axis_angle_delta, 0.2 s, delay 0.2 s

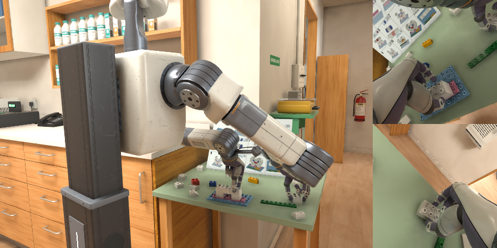R 542 -306 18, 0 0 -100, 44 -90 0, 19, tips 15 22 124, 15 69 125, 6 44 74, -10 40 66, -21 39 60. L 404 -124 61, -2 5 -100, -97 -24 1, 24, tips 15 -20 124, 15 -74 125, 7 -44 64, -10 -43 57, -22 -41 51. Base. Camera -473 -663 447, 74 66 -14, 67 -74 -3

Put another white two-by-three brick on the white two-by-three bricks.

right position: -0.2 0.2 1.6; rotation: 0.04 -0.01 1.00 0.5; gripper: 0.1; thumb: 0.1 1.5 -0.4; index: 0.2 -1.7 -0.5; middle: 0.0 0.0 -0.1; ring: 0.0 0.0 -0.1; little: 0.0 0.0 -0.1
left position: 1.0 4.6 8.0; rotation: -0.07 -0.04 -1.00 9.4; gripper: 2.8; thumb: 0.0 0.4 0.0; index: 0.0 -0.3 0.0; middle: -0.1 0.1 1.0; ring: 0.0 0.1 0.8; little: 0.1 0.3 0.7
base: 0.0 0.0 0.0
